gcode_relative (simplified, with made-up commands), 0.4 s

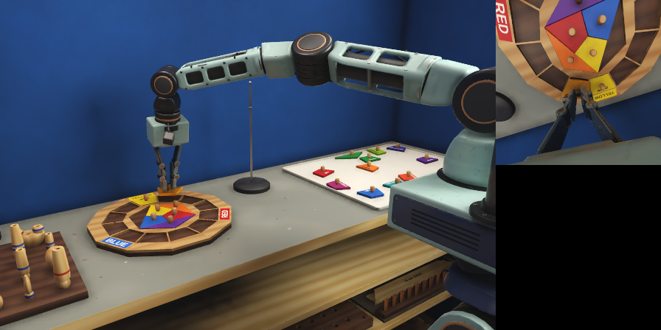R 670 358 67, 20 -2 -98, 9 100 0, 12. Base. Camera -357 744 448, 81 -51 -30, -53 -85 -2

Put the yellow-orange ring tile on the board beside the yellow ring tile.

G91 G1 X2.6 Y2.3 Z-9.8 A0.1 B0.3 C-0.2 S0.4
